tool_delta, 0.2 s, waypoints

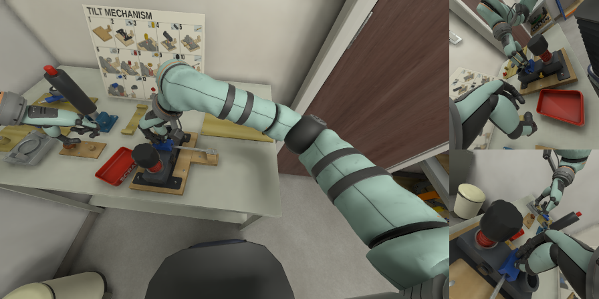R -172 353 251, 0 100 1, -99 0 12, 3, tips 12 31 105, 20 47 106, 5 47 106. L -351 331 231, 0 100 0, -88 0 -48, 10, tips 14 -23 90, 15 -56 91, 5 -36 62. Base. Head -6 42. Camera 441, 3 85 53, 100 -3 0

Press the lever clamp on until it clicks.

R500500502500500500499t500500500i500500500m501500500 L500500500500500500501t500501500i500500500m500500500 B500500500 E500500
